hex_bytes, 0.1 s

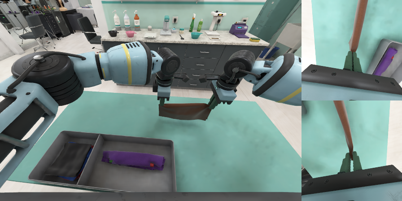R 283 374 333, 0 100 5, 9 -4 99, 9. L 54 376 352, 0 100 3, -9 3 -100, 2. Base. Head 0 46. Camera 1347, 0 72 70, 100 0 0

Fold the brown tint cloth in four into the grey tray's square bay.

800800800800800800EF3800800800800800800FA47EE8DC7FC800800
